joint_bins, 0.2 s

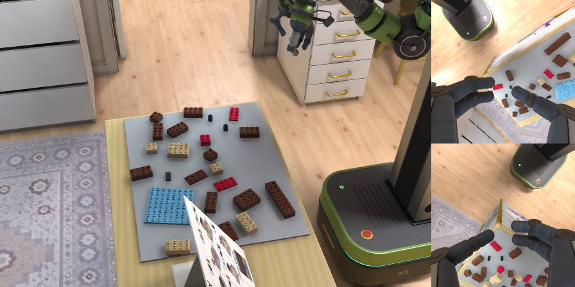R joints -23 4 111 -38 -99 -119, 481 -123 219, 0 1 -100, -65 76 1, 24, tips 0 -21 130, 12 20 130, -12 20 130. L joints -20 19 111 -40 -109 -130, 542 117 330, 0 0 -100, 64 77 0, 24, tips 0 21 130, 12 -20 130, -12 -20 130. Torso joints 822. Base. Camera 1057 1343 1200, -16 -71 -68, -98 22 0

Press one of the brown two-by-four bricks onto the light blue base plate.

128 129 126 128 128 128 48 128 128 128 128 128 128 128 128 128 129 128 127 129 129 128 47 128 128 128 128 128 128 128 128 128 128 142 140 127
